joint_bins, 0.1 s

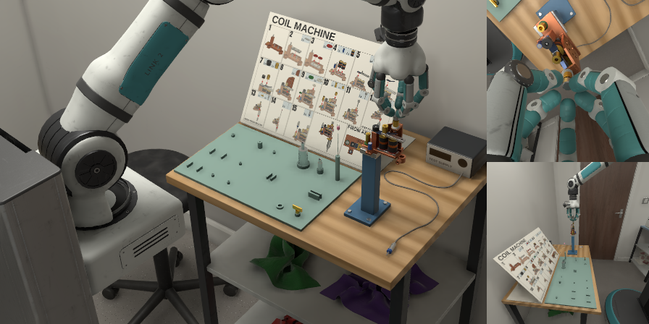R joints 15 40 76 0 64 70, 676 -167 295, 0 -1 -100, 9 -100 1, 20, tips 0 -22 145, 15 -5 145, 9 13 145, -9 13 145, -15 -5 145. Torso joints 789. Base. Camera -444 -944 1162, 54 60 -59, 71 -70 -6

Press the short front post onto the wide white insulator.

128 130 129 128 124 128 39 128 128 128 128 128 128 128 128 128 128 128 128 128 128 128 128 128 128 128
